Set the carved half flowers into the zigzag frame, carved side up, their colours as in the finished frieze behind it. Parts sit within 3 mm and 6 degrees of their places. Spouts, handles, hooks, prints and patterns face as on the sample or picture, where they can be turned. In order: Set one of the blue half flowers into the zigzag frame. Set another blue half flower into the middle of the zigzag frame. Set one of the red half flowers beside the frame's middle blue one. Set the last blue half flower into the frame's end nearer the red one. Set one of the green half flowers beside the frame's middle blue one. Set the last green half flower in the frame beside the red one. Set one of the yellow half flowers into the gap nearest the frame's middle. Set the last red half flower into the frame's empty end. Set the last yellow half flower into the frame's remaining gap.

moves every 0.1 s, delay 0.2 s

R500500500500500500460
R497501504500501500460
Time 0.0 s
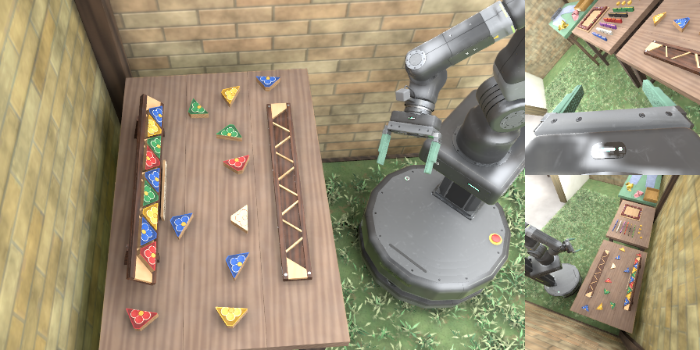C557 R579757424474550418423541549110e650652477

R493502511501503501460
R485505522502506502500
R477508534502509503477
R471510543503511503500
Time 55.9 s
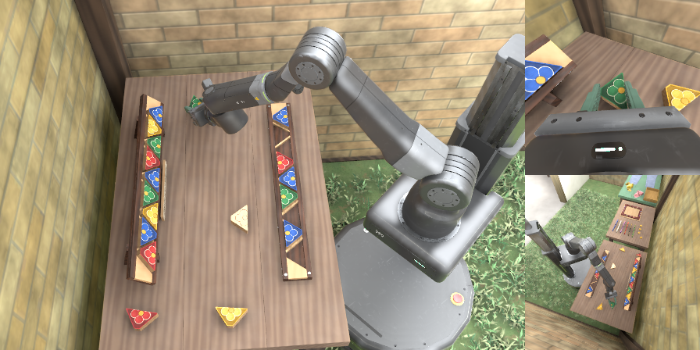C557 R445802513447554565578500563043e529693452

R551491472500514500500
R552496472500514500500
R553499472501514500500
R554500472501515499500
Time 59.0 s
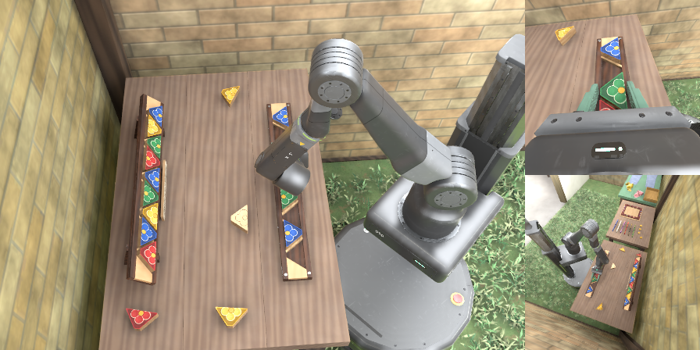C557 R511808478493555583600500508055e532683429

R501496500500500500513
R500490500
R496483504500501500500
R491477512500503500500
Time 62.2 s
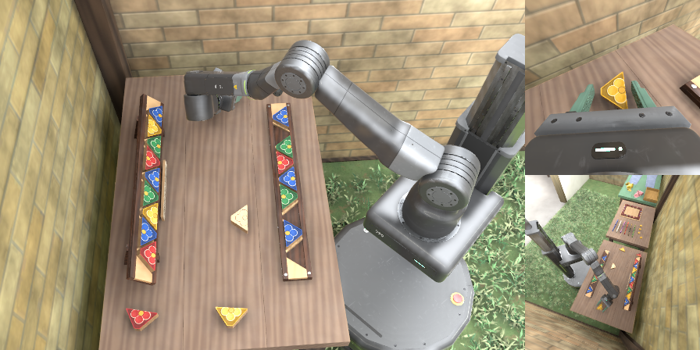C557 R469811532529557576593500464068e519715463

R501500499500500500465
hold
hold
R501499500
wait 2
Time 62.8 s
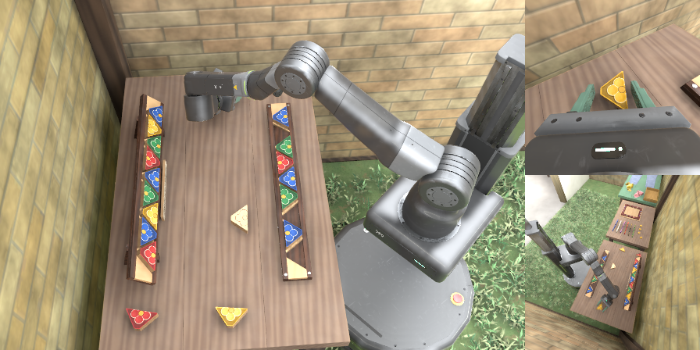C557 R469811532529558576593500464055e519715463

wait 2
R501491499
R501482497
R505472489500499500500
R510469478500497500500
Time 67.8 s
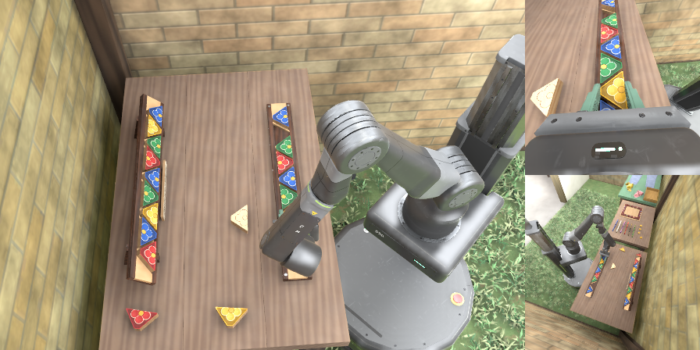C557 R515808422494558581600500508043e536683391

hold
hold
hold
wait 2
R500499500500500500513
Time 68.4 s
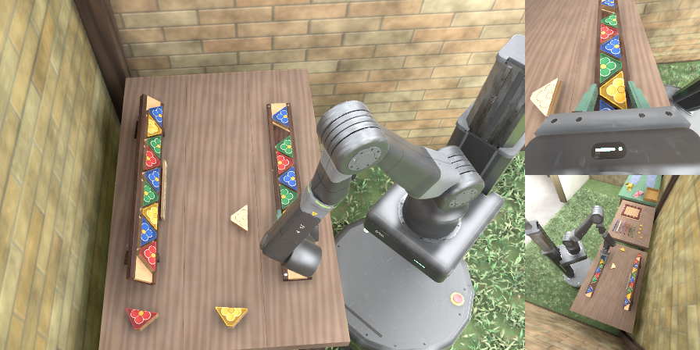C557 R515808422493558581600500508055e536683391

R500493500
R498486499
R491476493500496500500
R481470485500492500500
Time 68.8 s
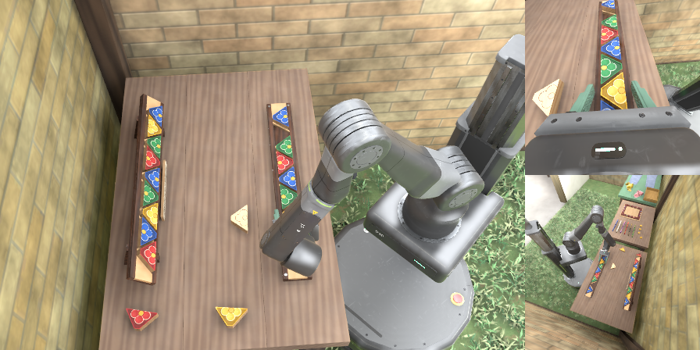C557 R515805422493558581600500508068e538681391

R468473475500487501500
R459480468501483501500
R454486464501481500500
R453490463501480500500
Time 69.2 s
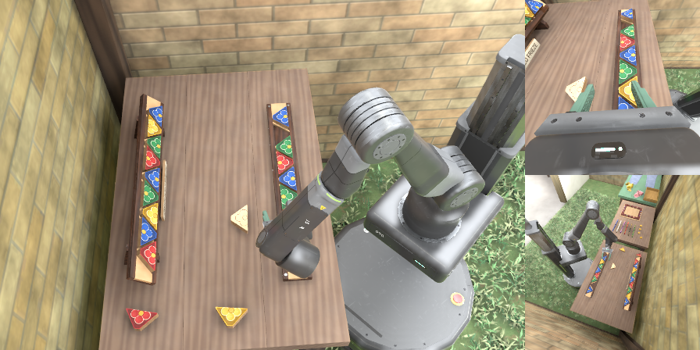C557 R505795414482558580598500522068e545675391

R452493463501480501500
R452495462500480501500
R452496463500480501500
R452497463500479501500
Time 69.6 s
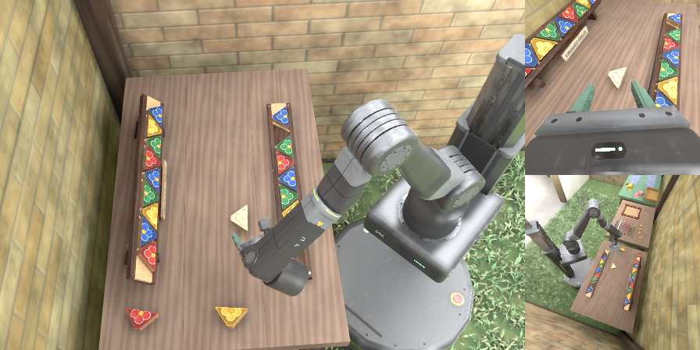C557 R482791396457557571586500552068e546677385

R453499462500479501500
R453501462500480501500
R453503463500480501500
R452505463500480501500
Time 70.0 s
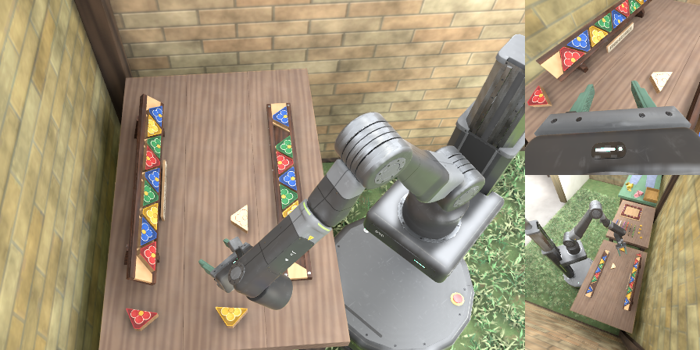C557 R462790380438556555567500574068e543681381

R452506463500479501500
R453507462500479501500
R454510463500480501500
R455513464500481501500
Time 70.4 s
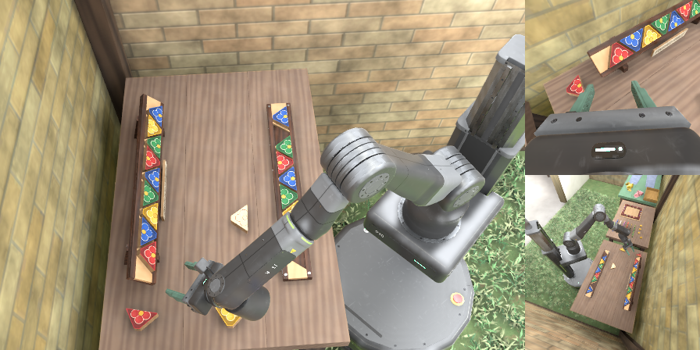C557 R441793364424555535542500591068e537689378

R461516470500483500500
R470518476499486500500
R481517485499491501500
R490514492499495501500
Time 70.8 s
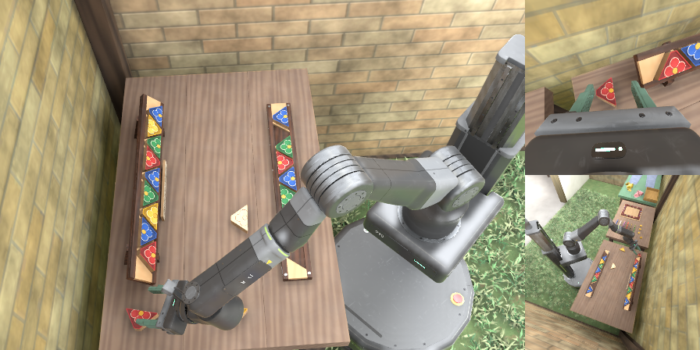C557 R425799351418555517519499598068e528699376

R496508497
R499504500500499500500
hold
hold
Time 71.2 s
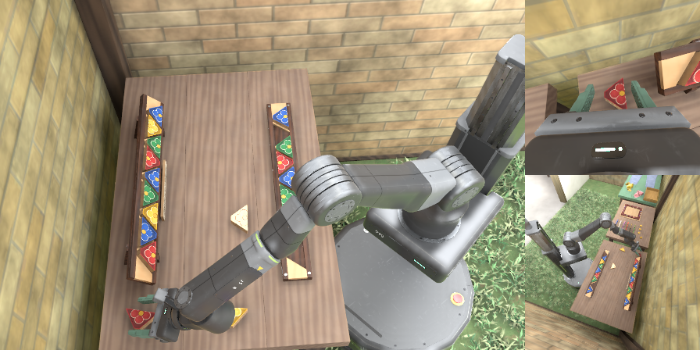C557 R421803348417554513515500599068e526703375

hold
hold
hold
R502499501
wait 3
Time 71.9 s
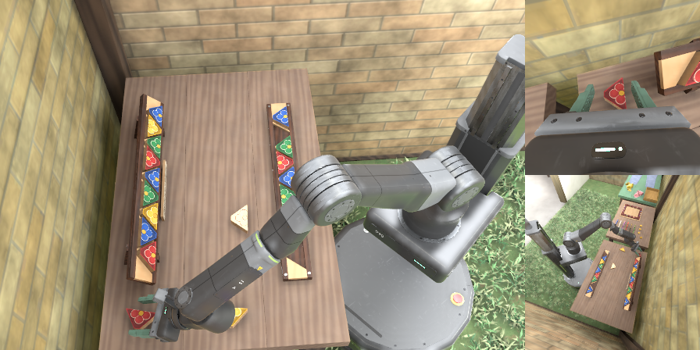C557 R422803349417554512515500599068e526703376

R500504501
R498510502
R497514502500501500500
R497515502
R498511501500500500500
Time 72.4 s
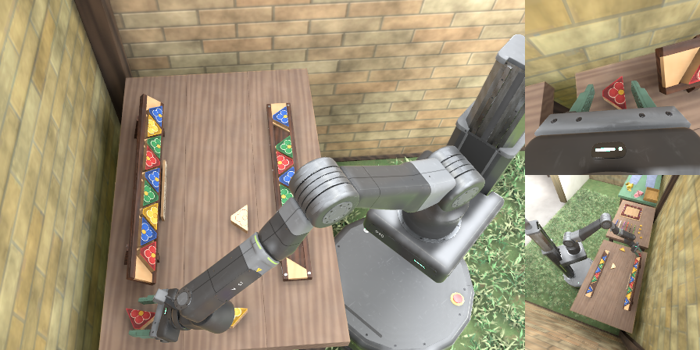C557 R421807349417554513515500599068e524705375

R499507501
hold
hold
hold
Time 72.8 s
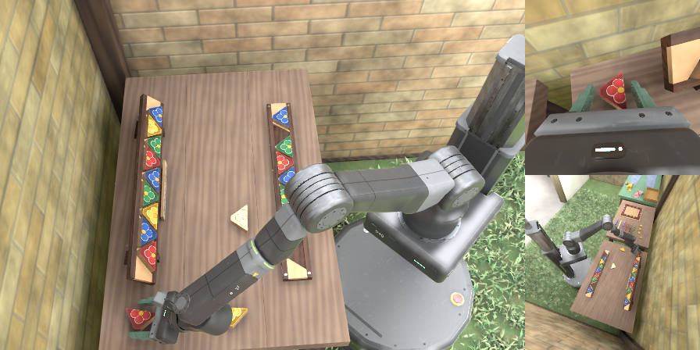C557 R420811349417555513515500599068e523708374

R501499500500500500465
hold
hold
hold
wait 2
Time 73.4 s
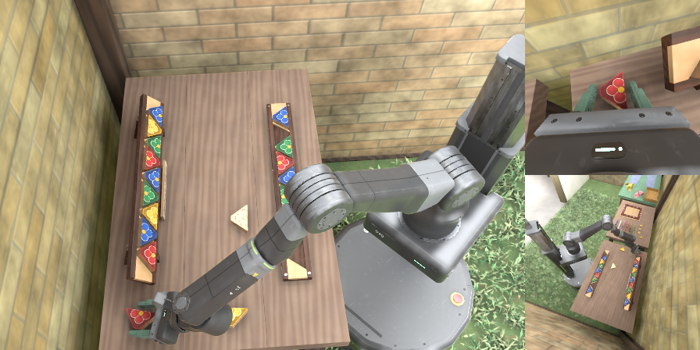C557 R420811349417555513515500599049e523708374

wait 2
R501491501
R503480501500501500500
R511469505500504500500
R521464510500508500500
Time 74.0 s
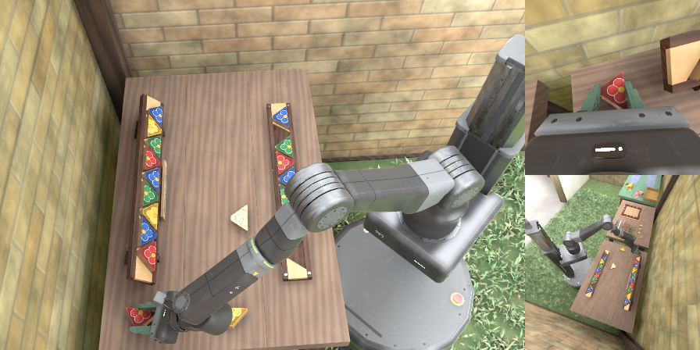C557 R420808349417555513515500599043e523707375

R534468516500513500500
R544477521500518500500
R549485523500520500500
R550489523500520500500
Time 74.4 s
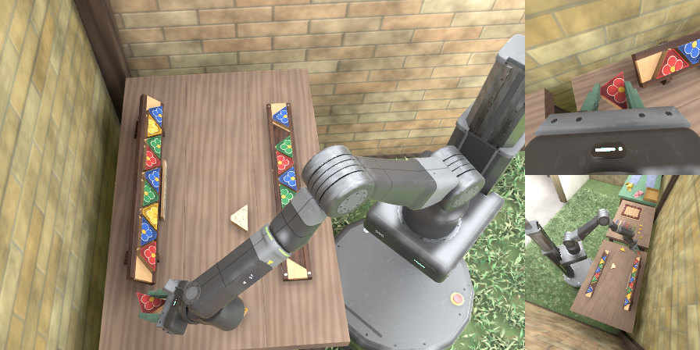C557 R431795354420555524529500596043e531696376

R551493524500520500500
R551495524501521500500
R550496524501521500500
R550498523500521500500
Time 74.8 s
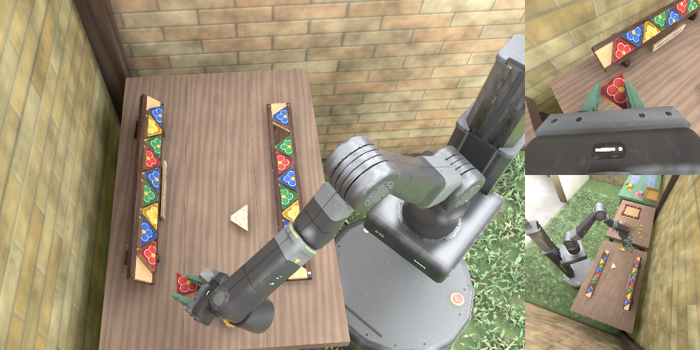C557 R454791365432554548558500581043e541686375

R551500524500520500500
R551501524500520500500
R551502524501521499500
R551504523501521499500
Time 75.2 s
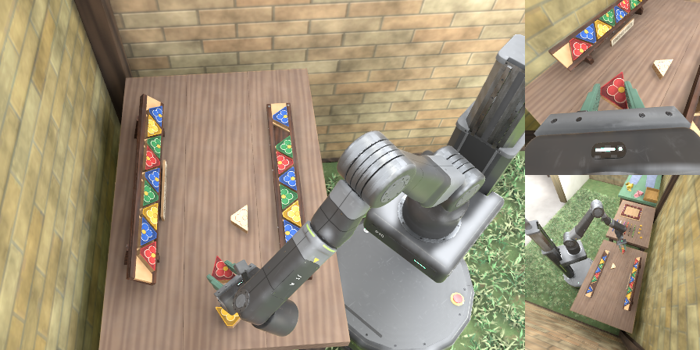C557 R475790375448554566579501562043e546682374

R551505523500520500500
R550507523500520500500
R550509523500521500500
R549512522500520500500
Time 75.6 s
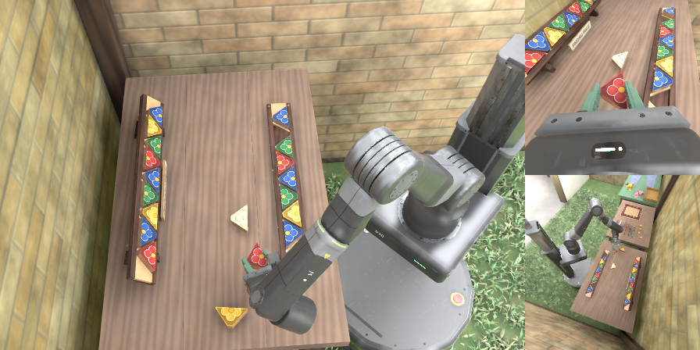C557 R496792385469554578593501536043e548680375

R543514520500517499500
R535516516500514499500
R523515510500510500500
R512512505500505500500
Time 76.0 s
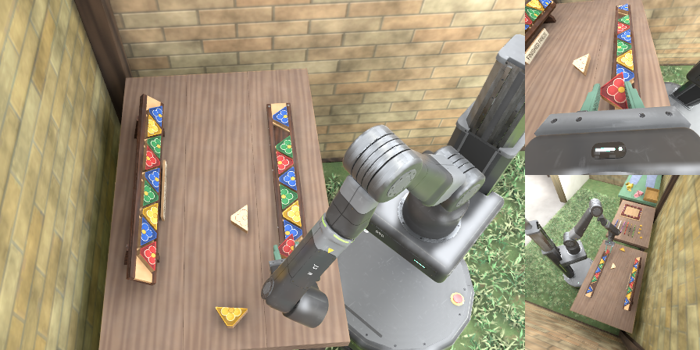C557 R513797392488554583599500515043e547681375

R505507503500502500500
R502503501
hold
hold
